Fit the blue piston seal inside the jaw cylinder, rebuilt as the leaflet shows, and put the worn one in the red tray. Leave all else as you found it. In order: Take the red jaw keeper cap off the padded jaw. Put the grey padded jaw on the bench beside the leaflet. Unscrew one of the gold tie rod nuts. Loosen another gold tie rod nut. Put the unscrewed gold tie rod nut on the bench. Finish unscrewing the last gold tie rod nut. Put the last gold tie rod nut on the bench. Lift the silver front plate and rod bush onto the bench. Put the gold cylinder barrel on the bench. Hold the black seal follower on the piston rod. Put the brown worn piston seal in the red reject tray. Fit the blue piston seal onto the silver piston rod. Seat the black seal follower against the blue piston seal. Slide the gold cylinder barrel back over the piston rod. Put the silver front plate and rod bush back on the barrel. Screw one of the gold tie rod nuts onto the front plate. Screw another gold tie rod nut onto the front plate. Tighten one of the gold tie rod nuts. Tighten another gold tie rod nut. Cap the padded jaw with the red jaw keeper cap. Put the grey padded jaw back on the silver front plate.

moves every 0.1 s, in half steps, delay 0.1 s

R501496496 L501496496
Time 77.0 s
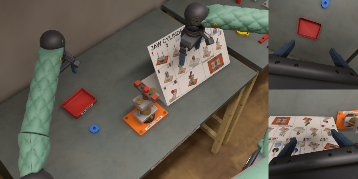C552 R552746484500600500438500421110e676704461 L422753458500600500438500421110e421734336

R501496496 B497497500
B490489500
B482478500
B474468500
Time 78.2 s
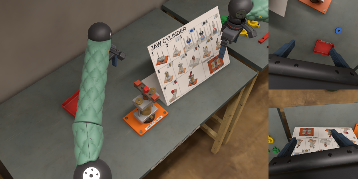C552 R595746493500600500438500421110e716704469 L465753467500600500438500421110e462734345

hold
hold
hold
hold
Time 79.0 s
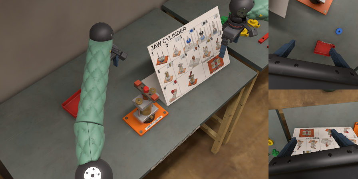C552 R594748496495599491433490426110e719705470 L465753467500600500438500421110e464734345

R483530547462536522500e491512512
R488518540471530518500e491508510
R493508521485518511500e489504510
hold
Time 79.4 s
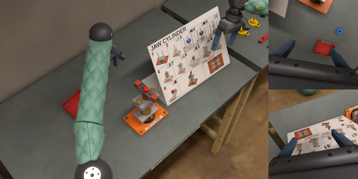C552 R591754505479594473422467446110e720708471 L465754467500600500438500421110e464734345

R499496496500500500500
R501496496
hold
hold
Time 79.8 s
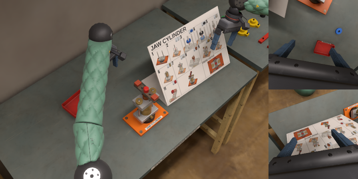C552 R590754504479594472422467446110e720708471 L465754467500600500438500421110e464734345

hold
R503494495
R506492493
R503494495
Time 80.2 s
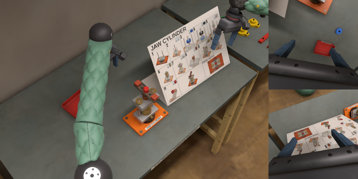C552 R591753504479594473422467446110e720708471 L465753467500600500438500421110e464734345

hold
hold
R499496496500500500460 L503496497500500500460
R485492486502500499460 L517490488500502500460e506488501
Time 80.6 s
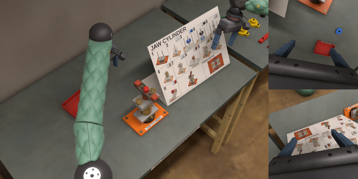C552 R591753504479594472422467446110e720708471 L465754467500600500438500421110e464734345

R469488476505498497460 L534484479500504500460e504468491
R445482462510496494460 L552474465500506500460e503446478
R429478454512496493468 L568470457500508500468e505436470
R419476450514496491500 L579466451500510500500e506440473
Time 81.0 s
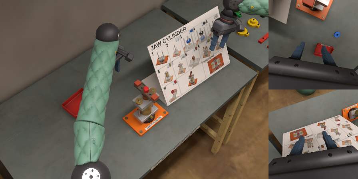C552 R582751499483596477422472443047e714700470 L473750462499600500436499423042e463727340

R417476450514494491500 L581466452500510498500e503464480
R416476449514494491500 L583466454500508498500e501478486
R416478449514494493500 L583468454500510498500
R417478450514494493500e396452496 L581468455500510498500
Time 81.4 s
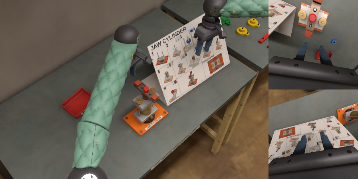C552 R564747488491599487423484438044e694680466 L491744453499600500431500428038e463716332

R419476450513496491500e401486520 L574468458500508500500
R421476450512496493500e403500528 L559476467498506500500
R426480456512496495500e409508530 L540482479499504498500
R443484464510496494500e425516529 L519488488
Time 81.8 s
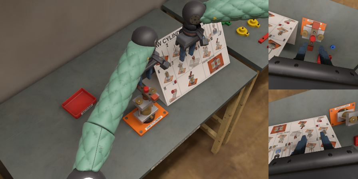C552 R546742478498600496425495434044e675674467 L505739445499600500427499432038e463712329

R461488474507498496500e445520526
R481490485e467514517
L503496497
R503496497
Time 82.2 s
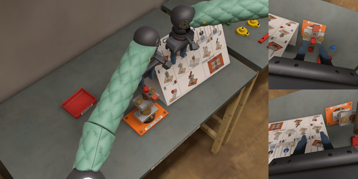C552 R539741474500600500426500433044e666676471 L506738444500600500426500432038e463711329

hold
hold
hold
R499498498
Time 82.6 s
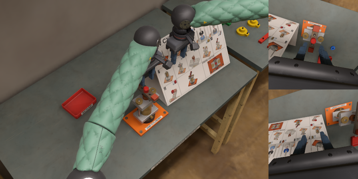C552 R539741474500600500426500433044e666676471 L506738444500600500426500432038e463711329

L501496494
hold
R499496496
L501496496
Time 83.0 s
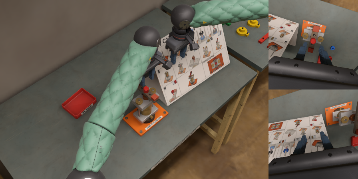C552 R539741474500600500426500433044e665676471 L506738444500600500426500432038e463711329

hold
L500504498
L500520498
L500538498
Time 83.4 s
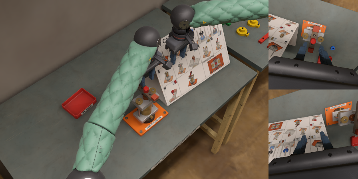C552 R539741474500600500426500433044e665676471 L506739444500600500426500432038e463712329

L500550498500502500500
L499550498
L501540496
L501522496
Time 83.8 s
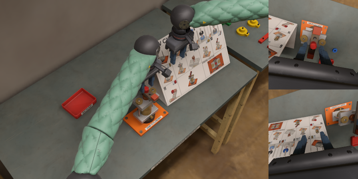C552 R538741474500600500426500433044e665676471 L506750444500600500426500433038e460718329

L501508496
hold
hold
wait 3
L503496497
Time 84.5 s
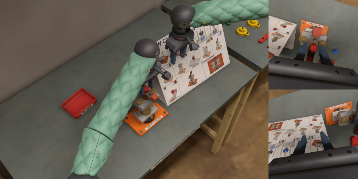C552 R538741474500600500426500433044e665676471 L506752444500600500426500433038e460719329

hold
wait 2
L500496498500500500462
hold
hold
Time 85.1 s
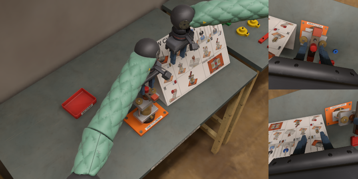C552 R538741474500600500426500433044e665676471 L506751444500600499426500433038e460719329

hold
L501498496
hold
L501488496
L501474496e507490506
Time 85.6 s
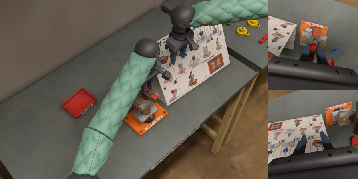C552 R538741474500600500426500433044e665676471 L506751444500600500426500433021e460719329

L501456496
L501448494
L499442494502498500500
L498440491502496500500
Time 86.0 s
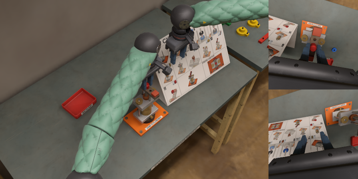C552 R539741474500600500426500433044e665676471 L506744444500600499426500433021e462715329

L496456481500490500500
L493480468500484500500
L489496452500476500500
L486506439500468500500e481500452
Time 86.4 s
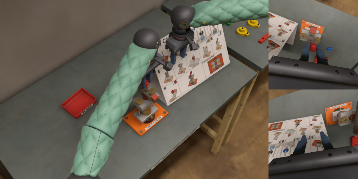C552 R538741474500600500426500433044e665676471 L505736438500600500434500425021e461711323

L483512432500462500500e479500443
L486512431500462500500e479504443
R494496490 L487514435498464500500e480508448
R479498476e464502506 L486516439498464500500e481508448
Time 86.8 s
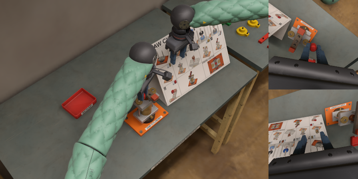C552 R538741474500600500426500433044e665676471 L502739425500600500455500411021e457710312

R458498459e443512515 L485522443500462500500
R440498441e422522525 L486526447500464500500
R426496429e409522521 L488532454500464500500
R423496426e401524518 L493536461500464500500
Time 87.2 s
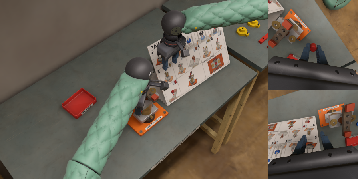C552 R526741463500600500426500433044e652678474 L498746413500600500484500401021e453710297

R425496425e399530519 L496542466500462500500
R427498427e401526511 L496544472500462500500
R437504436e412512498 L496550481500462500500
R454512452 L497558485500464500500
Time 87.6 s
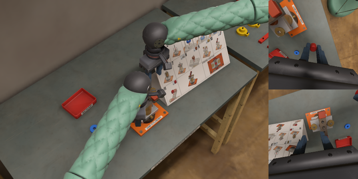C552 R510741448501600500426501433044e634681475 L497757408500600499512499401021e451712291

R471528468 L498562491500464500500
R487550485 L501564494500464500500
R497558493 L502566500502462500500e491524504
R500550498 L502568500502462500500e492522506
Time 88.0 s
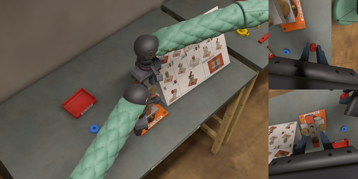C552 R506749444501600500426500433044e629682475 L497769406500600499536499407021e450716290

R502532499 L502566499500462500500e491526510
L500564498500464500500e491528510
L500568498500468500500e491530512
R500496498 L500572498502476500500e489536512
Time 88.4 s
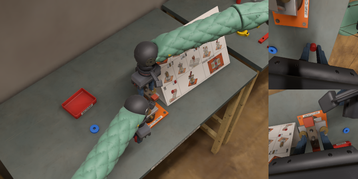C552 R506755444500600500426500433044e628684476 L496786407500600499563500422021e448721291

L502568499502486500500e489538512
L502554499e491534512
L500534498e495524511
hold
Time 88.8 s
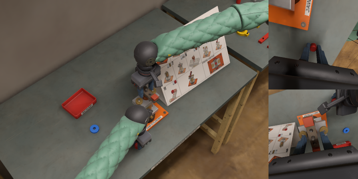C552 R506755444500600500426500433044e628684476 L497798407500600500567500426021e447725292

L502500499
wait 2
L500498498
hold
R502498499
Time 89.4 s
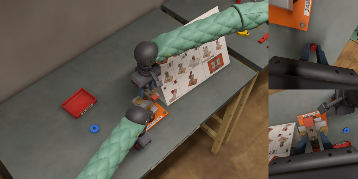C552 R506755444500600500426500433044e628684476 L497799407500600500567500426021e447726292

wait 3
R500496498500500500460 L500498498500500500514
R500496498500500500460 L500498498500500500513
R502498499500500500460
R502498499500500500475
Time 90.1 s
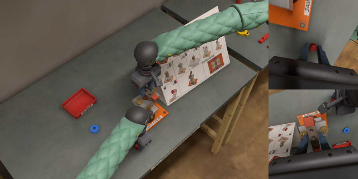C552 R506755444500600500426500433025e628684476 L497799407500600500567500426035e447726292

hold
hold
R501486496 L502486499
R501466496 L502466499
R504444499 L500444502503500497500
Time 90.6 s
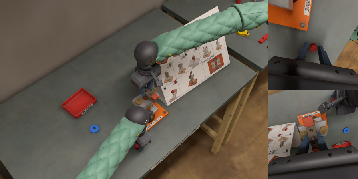C552 R506754444500600500426500433025e628683475 L497797407500600500567500426034e447725292

R508430500500502500500e499492496 L496426507506500493500
R519438505500506500500 L491422519511500486500
R532462512500512500500 L486430532519500480500
R552484523500520500500 L483442537524500475500
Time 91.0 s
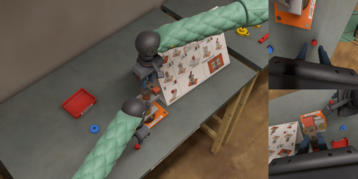C552 R508743445500600500424500435025e631681474 L496784409505600505567500426034e447723289

R576496535500530500500 L480444540525500471500e488538483
R593502543500534500500 L482446541525500471500e489538487
R598502544500536500500 L484444541527500474500
R600502544500538498500 L486448542527500474500
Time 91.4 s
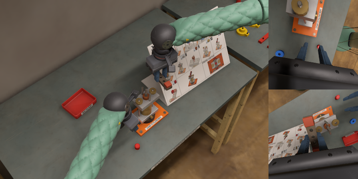C552 R525742453500600500411500454025e653682477 L491771419527593524567500426034e444731284

R600504544500538498500e588530517 L490452541525500471500
R600506544500538498500e590540517 L501462539525500473500
R602506547500538498500 L513472540524498475500
R600502544500538500500 L521480534520498478500
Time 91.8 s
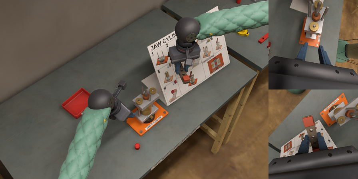C552 R547744463500600500402500480025e676690480 L490762428544580540567500426034e442740284

R602502545500540500500 L523488524514500483500
R599504542500540498500 L518494512511500490500
R593508541500538498500e574560507
R584518536502538499500e566566509
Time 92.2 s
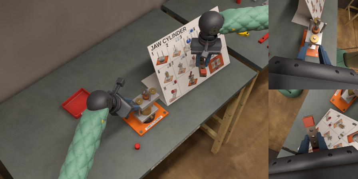C552 R566746472499600499400499506025e692698480 L494760433552571547567500426034e442744285

R573532532500538498500
R558548526500538498500
R543562518500538498500
R529576509500538498500
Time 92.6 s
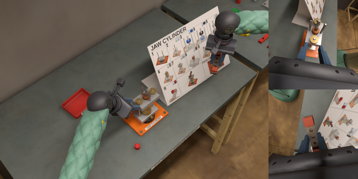C552 R582754479499600500406500534025e707714481 L494760433552571548567500426034e442745285

R516590504500538498500
R506598499502538500500e499538514
R502604499502538500500e496536516
R500600498500532500500e492528515
